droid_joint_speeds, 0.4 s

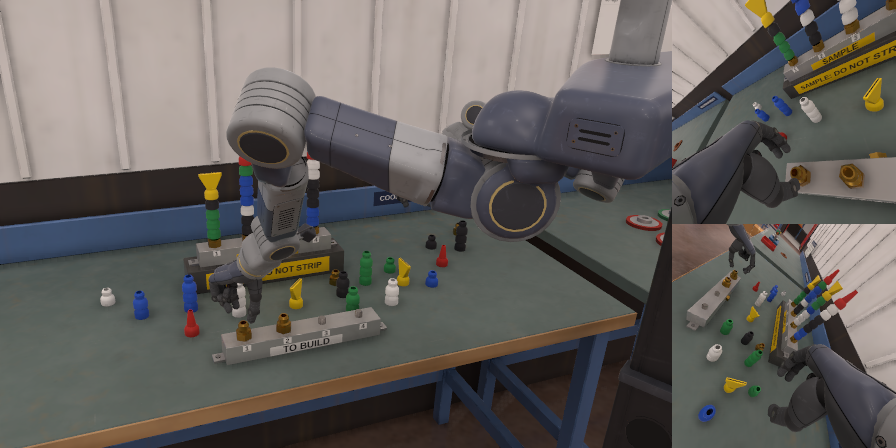R joints 64 59 -70 94 74 -72 -28, 517 -244 1047, 6 0 -100, 68 73 4, 42, tips 15 17 124, 24 74 125, 6 74 125, -10 40 66, -21 39 60. L joints 38 103 -142 90 34 -22 104, 561 256 947, 4 -1 -100, -100 1 -4, 39, tips 16 -19 124, 23 -74 125, 6 -73 125, -10 -41 63, -22 -40 57. Torso joints 685. Base. Camera -221 866 1555, 61 -68 -40, -74 -67 2

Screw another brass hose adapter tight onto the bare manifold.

[-0.87, 0.06, 0.06, -0.94, 0.43, 0.14, -1.08, 0.67, -0.001, 0.009, 0.000, -0.001, -0.003, 0.001, -0.001, -0.002, 0.000, 0.000, 0.000, 0.002, -0.001, 0.000, 0.001, -0.18, -0.53, 0.80, -0.21, 0.66, -1.90, 0.60, 0.60, 0.000, 0.000, 0.000, 0.000, 0.000, 0.000, 0.000, 0.000, 0.000, 0.000, 0.001, 0.006, 0.001, 0.000, 0.004, 0.000, 0.000, 0.000, 0.000]
